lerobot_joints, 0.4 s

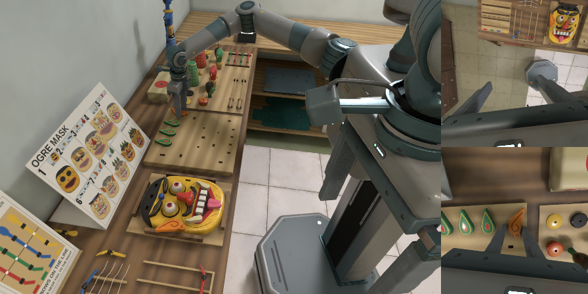R joints 96 61 -112 91 -87 73 -124, 608 -468 19, 0 0 -100, -45 -89 0, 44. L joints 6 130 20 107 137 -99 26, 377 434 469, 0 0 -100, 0 -100 0, 128. Torso joints 670. Base. Camera 564 604 795, -9 -73 -68, -99 11 2
{"right_j1.pos": 96.2, "right_j2.pos": 60.5, "right_j3.pos": -112.5, "right_j4.pos": 90.9, "right_j5.pos": -87.3, "right_j6.pos": 72.6, "right_j7.pos": -124.1, "right_grip.pos": 34, "left_j1.pos": 6.4, "left_j2.pos": 130.0, "left_j3.pos": 20.4, "left_j4.pos": 107.0, "left_j5.pos": 136.8, "left_j6.pos": -99.5, "left_j7.pos": 26.5, "left_grip.pos": 100, "t1.pos": 670.3, "forward.pos": 0.0, "left.pos": 0.0, "turn_left.pos": 0.0}

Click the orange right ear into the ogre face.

{"right_j1.pos": 95.8, "right_j2.pos": 60.3, "right_j3.pos": -112.5, "right_j4.pos": 90.5, "right_j5.pos": -87.3, "right_j6.pos": 72.4, "right_j7.pos": -124.3, "right_grip.pos": 34, "left_j1.pos": 6.4, "left_j2.pos": 130.0, "left_j3.pos": 20.4, "left_j4.pos": 107.1, "left_j5.pos": 136.8, "left_j6.pos": -99.5, "left_j7.pos": 26.5, "left_grip.pos": 100, "t1.pos": 670.4, "forward.pos": -0.1, "left.pos": -0.1, "turn_left.pos": 0.0}
